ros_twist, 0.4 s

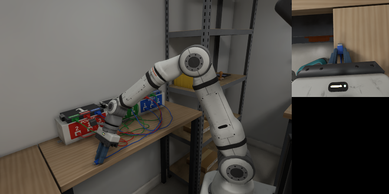R 563 168 15, 17 48 -86, 94 -33 0, 18. Camera 94 611 481, 44 -84 -31, -89 -45 -5

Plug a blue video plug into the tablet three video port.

twist: {linear: {x: -0.027, y: -0.081, z: 0.159}, angular: {x: 0.00, y: 0.00, z: -0.11}}
gripper: {position: 0.000}
